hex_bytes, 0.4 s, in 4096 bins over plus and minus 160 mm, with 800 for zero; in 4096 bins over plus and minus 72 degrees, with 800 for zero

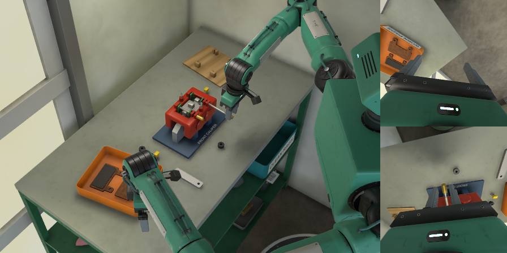R 148 1273 1204, -5 100 4, -58 0 -81, 28. L -128 1212 761, 0 100 0, 3 0 -100, 110. Base. Camera 1415, 0 74 67, 100 0 0

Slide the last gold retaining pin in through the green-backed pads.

81380F894800800800BED800800800800800800000800800800
